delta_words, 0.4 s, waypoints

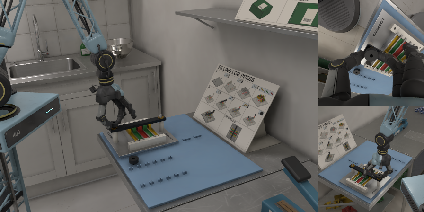R -219 570 1255, 5 100 4, 61 -6 79, 33, tips 0 -28 175, 30 95 176, 0 28 178, -30 96 176. Camera 1489, -2 37 93, 100 4 0

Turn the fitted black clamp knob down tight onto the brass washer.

R left 1 up 1 cw 45 close 14t500511496i500500500m500481493r500500500
